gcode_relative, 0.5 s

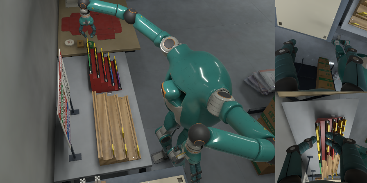R 402 -680 1073, -1 1 -100, -97 24 1, 23, tips 0 -21 145, 12 19 146, -12 19 147. L 332 407 1154, 0 0 -100, 0 -100 0, 126, tips 0 75 145, 12 -74 147, -12 -74 147. Base. Camera 718 689 2083, -30 -58 -76, -90 42 4

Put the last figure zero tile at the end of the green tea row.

T1 G91 G1 X-104.0 Y-5.9 Z13.5 A-0.4 B-0.1 C0.0 S49.8
T1 M100 (thumb) 0.0 -7.2 0.1
T1 M100 (index) 0.0 7.2 0.0
T1 M100 (middle) 0.0 7.2 0.0
